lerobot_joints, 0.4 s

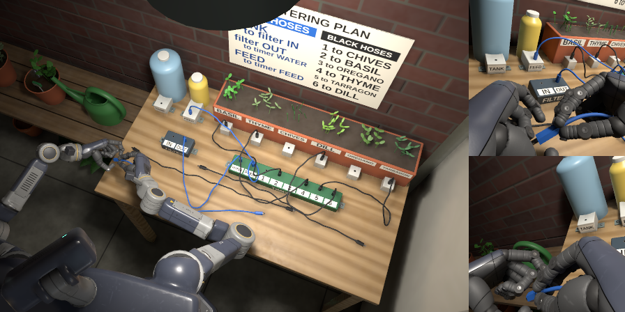R joints 38 46 -88 111 3 -51 121, 518 47 1011, 32 84 -44, 93 -36 -1, 0, tips 15 40 124, 24 51 125, 6 56 126, -10 42 59, -22 41 54. L joints 47 64 -78 80 109 -56 6, 526 62 991, -36 -68 -64, -88 47 -1, 20, tips 16 -22 107, 17 -70 108, 7 -43 67, -10 -42 58, -21 -40 53. Torso joints 586. Base. Camera -101 -368 2372, 42 1 -91, 0 -100 -2
{"right_j1.pos": 38.0, "right_j2.pos": 45.7, "right_j3.pos": -87.6, "right_j4.pos": 110.7, "right_j5.pos": 2.6, "right_j6.pos": -51.4, "right_j7.pos": 120.8, "right_grip.pos": 0, "right_thumb_x.pos": 14.9, "right_thumb_y.pos": 39.7, "right_thumb_z.pos": 123.9, "right_index_x.pos": 23.8, "right_index_y.pos": 51.1, "right_index_z.pos": 124.9, "right_middle_x.pos": 6.2, "right_middle_y.pos": 56.1, "right_middle_z.pos": 125.6, "right_ring_x.pos": -10.2, "right_ring_y.pos": 41.8, "right_ring_z.pos": 59.3, "right_little_x.pos": -21.7, "right_little_y.pos": 40.8, "right_little_z.pos": 53.6, "left_j1.pos": 47.3, "left_j2.pos": 64.0, "left_j3.pos": -77.9, "left_j4.pos": 79.9, "left_j5.pos": 109.1, "left_j6.pos": -56.5, "left_j7.pos": 5.6, "left_grip.pos": 21, "left_thumb_x.pos": 16.5, "left_thumb_y.pos": -22.0, "left_thumb_z.pos": 106.6, "left_index_x.pos": 16.9, "left_index_y.pos": -70.0, "left_index_z.pos": 107.6, "left_middle_x.pos": 6.5, "left_middle_y.pos": -43.4, "left_middle_z.pos": 67.0, "left_ring_x.pos": -10.1, "left_ring_y.pos": -42.1, "left_ring_z.pos": 58.3, "left_little_x.pos": -21.4, "left_little_y.pos": -39.9, "left_little_z.pos": 52.8, "t1.pos": 586.0, "forward.pos": 0.0, "left.pos": 0.0, "turn_left.pos": 0.0}

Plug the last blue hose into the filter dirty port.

{"right_j1.pos": 38.0, "right_j2.pos": 45.7, "right_j3.pos": -87.6, "right_j4.pos": 110.7, "right_j5.pos": 2.6, "right_j6.pos": -51.4, "right_j7.pos": 120.7, "right_grip.pos": 0, "right_thumb_x.pos": 15.7, "right_thumb_y.pos": 43.5, "right_thumb_z.pos": 122.9, "right_index_x.pos": 23.5, "right_index_y.pos": 50.0, "right_index_z.pos": 124.5, "right_middle_x.pos": 6.1, "right_middle_y.pos": 52.9, "right_middle_z.pos": 124.2, "right_ring_x.pos": -10.1, "right_ring_y.pos": 41.7, "right_ring_z.pos": 60.6, "right_little_x.pos": -21.2, "right_little_y.pos": 40.3, "right_little_z.pos": 54.2, "left_j1.pos": 47.3, "left_j2.pos": 64.0, "left_j3.pos": -77.9, "left_j4.pos": 79.9, "left_j5.pos": 109.1, "left_j6.pos": -56.5, "left_j7.pos": 5.6, "left_grip.pos": 27, "left_thumb_x.pos": 16.5, "left_thumb_y.pos": -18.0, "left_thumb_z.pos": 106.6, "left_index_x.pos": 16.0, "left_index_y.pos": -75.3, "left_index_z.pos": 107.4, "left_middle_x.pos": 6.5, "left_middle_y.pos": -43.6, "left_middle_z.pos": 74.3, "left_ring_x.pos": -10.0, "left_ring_y.pos": -41.3, "left_ring_z.pos": 64.2, "left_little_x.pos": -21.2, "left_little_y.pos": -39.0, "left_little_z.pos": 58.4, "t1.pos": 586.0, "forward.pos": 0.1, "left.pos": -0.1, "turn_left.pos": 0.0}
